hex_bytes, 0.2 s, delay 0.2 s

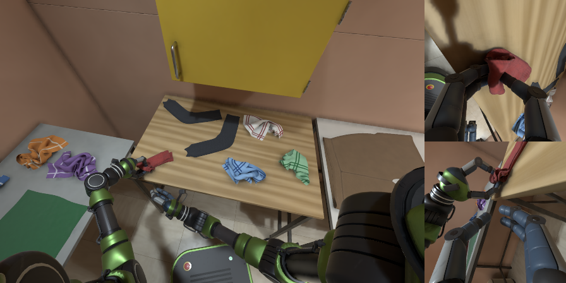R -250 790 284, -79 14 60, 39 87 30, 14, tips 0 -16 146, 12 15 147, -12 16 146. L -327 789 408, 28 85 45, 45 -53 72, 9, tips 0 13 143, 12 -13 145, -12 -13 145. Base. Head -9 54. Camera 1595, 0 81 58, 100 0 0

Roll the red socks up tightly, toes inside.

800800800800800800E2A8008008008008008008008008007FF8257E19287F8832FFF800800800800800800800800800800800800800800
